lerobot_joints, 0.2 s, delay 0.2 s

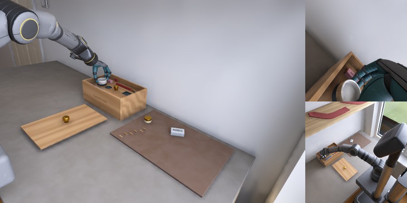R joints -17 65 19 55 -60 35 62, 664 245 108, 7 -3 -100, 100 0 7, 39, tips 13 10 104, 18 62 106, 3 62 105. Torso joints 574. Base. Camera 126 -512 472, 70 55 -46, 65 -76 9
{"j1.pos": -16.8, "j2.pos": 64.6, "j3.pos": 18.7, "j4.pos": 54.5, "j5.pos": -60.4, "j6.pos": 35.3, "j7.pos": 61.9, "grip.pos": 49, "thumb_x.pos": 12.8, "thumb_y.pos": 10.5, "thumb_z.pos": 104.4, "index_x.pos": 18.2, "index_y.pos": 62.4, "index_z.pos": 105.6, "middle_x.pos": 3.3, "middle_y.pos": 62.5, "middle_z.pos": 105.1, "t1.pos": 574.0, "forward.pos": 0.0, "left.pos": 0.0, "turn_left.pos": 0.0}

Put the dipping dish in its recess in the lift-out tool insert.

{"j1.pos": -17.3, "j2.pos": 64.7, "j3.pos": 17.8, "j4.pos": 55.5, "j5.pos": -61.1, "j6.pos": 34.3, "j7.pos": 63.6, "grip.pos": 30, "thumb_x.pos": 13.8, "thumb_y.pos": 25.3, "thumb_z.pos": 102.4, "index_x.pos": 17.1, "index_y.pos": 50.8, "index_z.pos": 102.7, "middle_x.pos": 3.5, "middle_y.pos": 58.0, "middle_z.pos": 104.0, "t1.pos": 574.1, "forward.pos": 0.1, "left.pos": 0.1, "turn_left.pos": 0.0}
